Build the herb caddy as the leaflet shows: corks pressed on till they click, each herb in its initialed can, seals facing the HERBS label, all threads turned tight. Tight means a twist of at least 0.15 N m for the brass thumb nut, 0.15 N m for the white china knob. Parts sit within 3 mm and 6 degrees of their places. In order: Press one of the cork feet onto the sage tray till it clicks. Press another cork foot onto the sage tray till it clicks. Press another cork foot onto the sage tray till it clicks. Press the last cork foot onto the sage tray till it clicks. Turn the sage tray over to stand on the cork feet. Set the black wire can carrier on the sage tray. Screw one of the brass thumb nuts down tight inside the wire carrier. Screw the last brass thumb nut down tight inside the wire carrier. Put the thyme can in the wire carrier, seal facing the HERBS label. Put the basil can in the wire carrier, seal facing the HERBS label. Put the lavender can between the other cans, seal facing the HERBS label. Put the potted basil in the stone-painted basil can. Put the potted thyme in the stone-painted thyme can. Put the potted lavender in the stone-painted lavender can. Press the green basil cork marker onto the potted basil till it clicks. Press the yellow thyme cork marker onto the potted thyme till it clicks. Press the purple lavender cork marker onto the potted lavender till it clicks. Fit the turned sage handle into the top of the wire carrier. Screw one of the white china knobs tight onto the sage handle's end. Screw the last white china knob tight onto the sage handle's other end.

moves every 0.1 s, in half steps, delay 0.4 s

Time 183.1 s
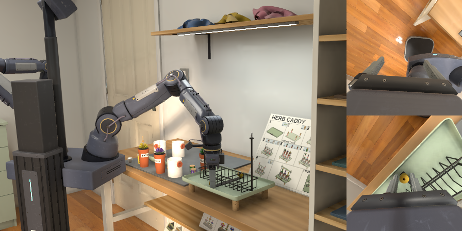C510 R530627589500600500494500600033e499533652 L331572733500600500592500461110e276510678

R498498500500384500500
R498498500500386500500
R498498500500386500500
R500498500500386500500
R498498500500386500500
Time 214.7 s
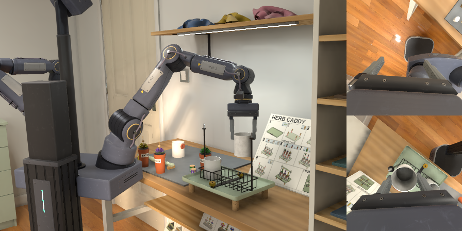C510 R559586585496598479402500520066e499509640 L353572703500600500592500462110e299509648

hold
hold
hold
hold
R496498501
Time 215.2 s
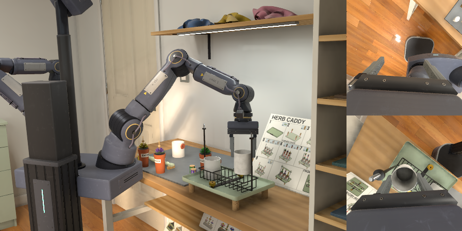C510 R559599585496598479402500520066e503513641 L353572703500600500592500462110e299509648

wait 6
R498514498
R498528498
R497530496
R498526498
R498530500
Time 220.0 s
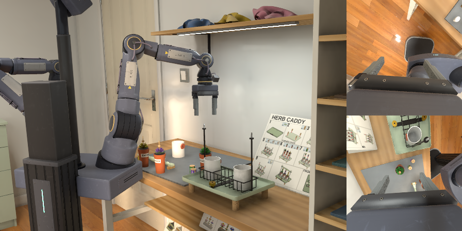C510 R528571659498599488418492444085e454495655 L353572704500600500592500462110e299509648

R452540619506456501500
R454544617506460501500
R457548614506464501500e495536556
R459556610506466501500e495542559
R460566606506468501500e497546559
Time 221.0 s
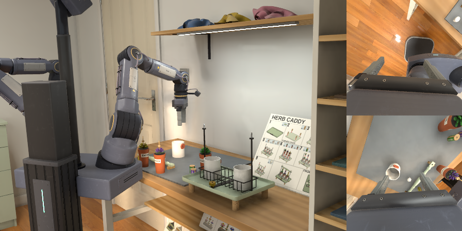C510 R502594724499600498481497402085e448508676 L353572704500600500592500462110e299509648

R502522500
hold
hold
hold
hold
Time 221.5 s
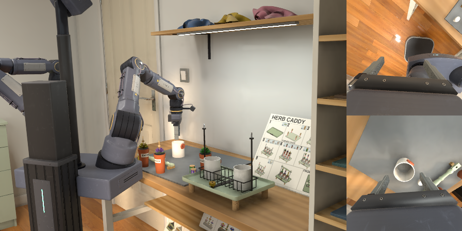C510 R497615737500600499492499400085e449519687 L353572704500600500592500462110e299509648

hold
R501500496
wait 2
R502498498
hold
R502502498
R502518498
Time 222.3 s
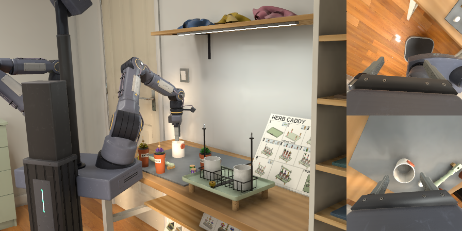C510 R498615736500600500492500400085e449519687 L353572704500600500592500462110e299509648

R502536498
R500544498
R502542498e501522516
R500524498
hold
R500498498
hold
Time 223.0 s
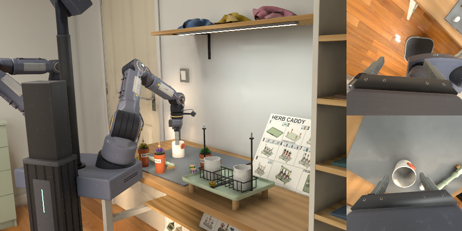C510 R498622736500600500492500400085e450522689 L353572704500600500592500462110e299509648

R502500498500500500494
hold
R500498498
hold
R500498498502500500494
hold
R500498498500500500494
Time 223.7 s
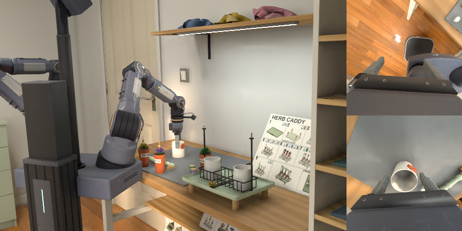C510 R498625736500600500492500400085e450524691 L353572704500600500592500462110e299509648

hold
R500500498500500500494
hold
R502496498500500500494
R502474498
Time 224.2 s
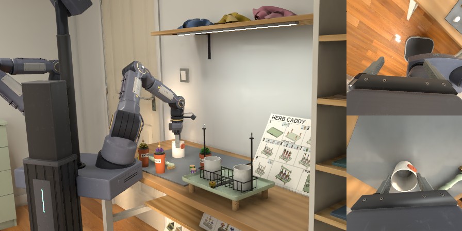C510 R498625736500600500492500400067e450524691 L353572704500600500592500462110e299509648

R501446496500498500500
R505418481500494500500
R514400461500490500500
R521402440500486502500e503438441
R526408423500480502500e505438432
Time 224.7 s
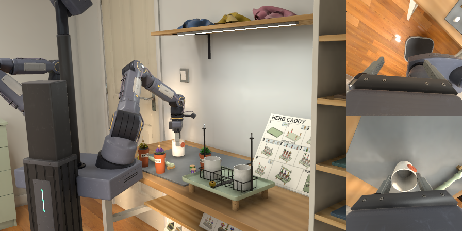C510 R498622736500600500492500400066e450523690 L353572704500600500592500462110e299509648

R531414412500476500500
R534420406498472500500
R535426399498468500500
R536432395500464500500
R536438393498464500500
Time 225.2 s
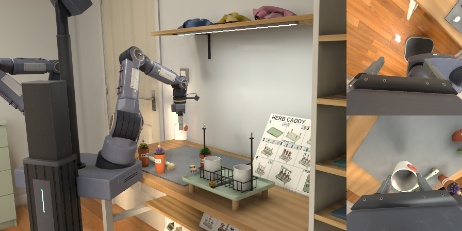C510 R503596722500600501506501400066e450507675 L353572704500600500592500462110e299509648

R537440391498464498500
R539442390498462498500
R537446391500460500500e535486379
R530458408500468500500
R524470431498476500500e530504418
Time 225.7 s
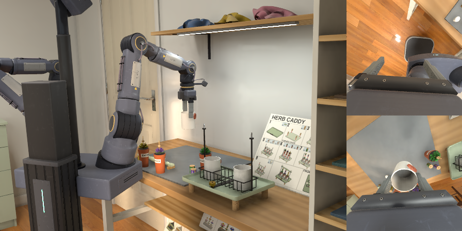C510 R512578695499600500536501407066e457493649 L353572704500600500592500462110e299509648

R521476442498478500500e505502457
R521476438498478500500e469494497
R527466415498470498500e450490516
R536458395500464498500
R538460385500462500500
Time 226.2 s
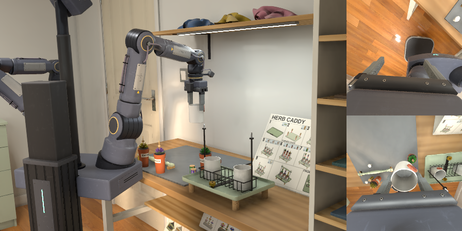C510 R521566671499600501562501422066e466490620 L353572703500600500592500462110e299509648

R540466382498464500500e489498518
R542468380498464500500e501500530
R542472380500466500500e517502530
R542478382500468500500e531506517
R542486380498470498500e545508503
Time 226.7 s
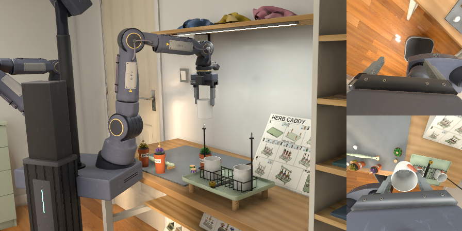C510 R530557646500600501583501444066e457489620 L353572703500600500592500462110e299509648

R540502384498472498500e550510484
R536526393500476500500e549510462
R524568431500486500500e532508457
R511606470e520506458
R501620496e516508459
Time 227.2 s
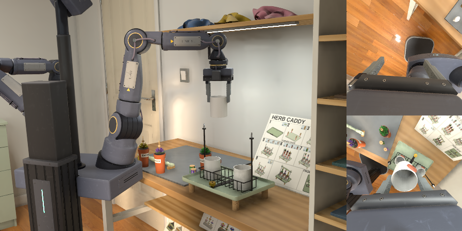C510 R541552614500600500596500472066e463490625 L353572703500600500592500462110e299509648

R498624502
R499620504
R500610502
R500586502e529524451
R498562502e522518470
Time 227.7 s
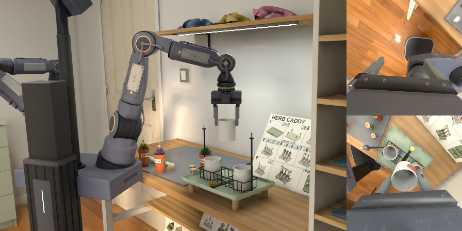C510 R546575601499600500598501480066e472492614 L353572703500600500592500462110e299509648

R499530504
hold
hold
R498498500
hold
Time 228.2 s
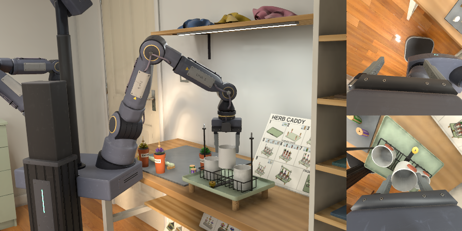C510 R546599601499600500598501480066e480498598 L353572703500600500592500462110e299509648

hold
R496498501
hold
hold
hold
hold
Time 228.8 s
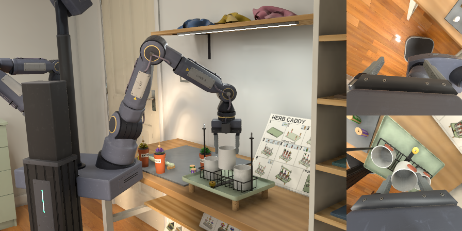C510 R546599601500600500598500480066e480499598 L353572703500600500592500462110e299509648

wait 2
R500514500500498500500
R498528500
R498530500500498500500
R500526502
R500530500
R498536500
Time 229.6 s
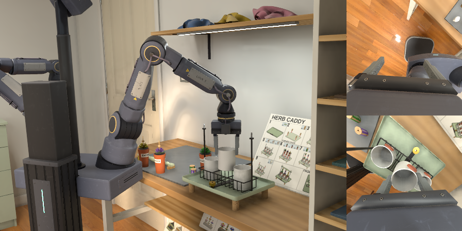C510 R545602601499600500598501481066e481499597 L353572703500600500592500462110e299509648

R498534500
R498526500
R500516500
R500512500e505510483
Re502508486
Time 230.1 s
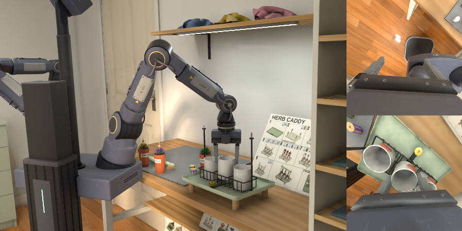C510 R545611601499600500598501481066e485503592 L353572703500600500592500462110e299509648

hold
hold
hold
R498502500500500500513
hold
